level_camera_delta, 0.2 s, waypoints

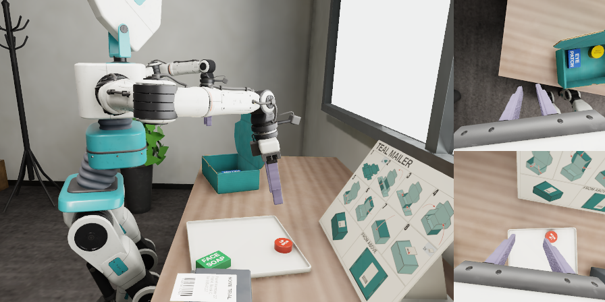R 140 347 849, 20 98 0, 0 0 -100, 75. L -88 267 1530, 1 100 0, 30 0 -95, 36. Base. Camera 1249, 0 26 97, 100 -1 0

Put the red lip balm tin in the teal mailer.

R507517457500501500500 L500501500500500501500 B500500500
